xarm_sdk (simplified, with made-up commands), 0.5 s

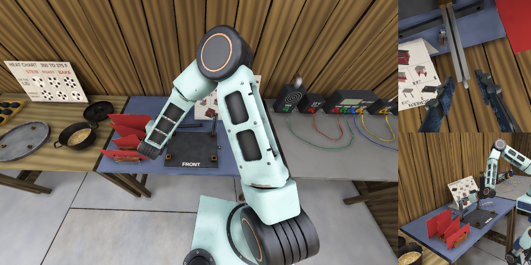R 446 400 195, 90 16 -41, -17 99 0, 44. Head 11 54. Camera -8 149 726, 58 11 -81, 19 -98 0
arm.set_servo_cartesian([446.5, 399.7, 194.6, 179.7, 66.0, -170.4])
arm.set_gripper_position(271)
head.move(11.0, 54.1)

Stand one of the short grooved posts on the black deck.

arm.set_servo_cartesian([523.3, 381.5, 225.4, 184.0, 61.8, -154.8])
